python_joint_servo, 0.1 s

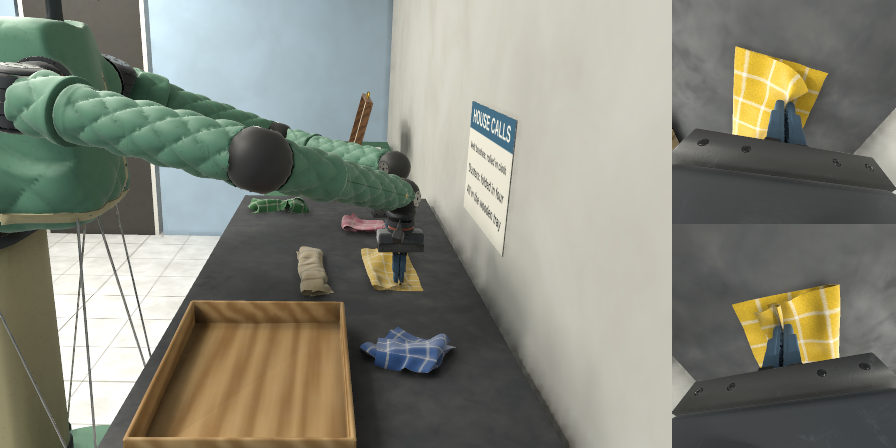R joints 83 24 -103 79 85 -72 -36, 880 -57 868, 1 0 -100, -100 -5 -1, 2. L joints 66 31 -74 84 69 -91 -37, 876 138 898, 0 1 -100, 100 6 0, 3. Torso joints 758. Base. Camera 720 -1458 1431, 0 96 -29, 100 1 2
right.servo_j([1.446, 0.426, -1.806, 1.387, 1.491, -1.260, -0.635])
right.gripper.move(0.002)
left.servo_j([1.151, 0.548, -1.287, 1.467, 1.198, -1.582, -0.648])
left.gripper.move(0.003)
torso.move(0.758)
base.move(0.000, 0.000, 0.000)

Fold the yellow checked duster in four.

right.servo_j([1.444, 0.425, -1.807, 1.385, 1.491, -1.259, -0.636])
right.gripper.move(0.001)
left.servo_j([1.141, 0.544, -1.296, 1.453, 1.190, -1.564, -0.654])
left.gripper.move(0.005)
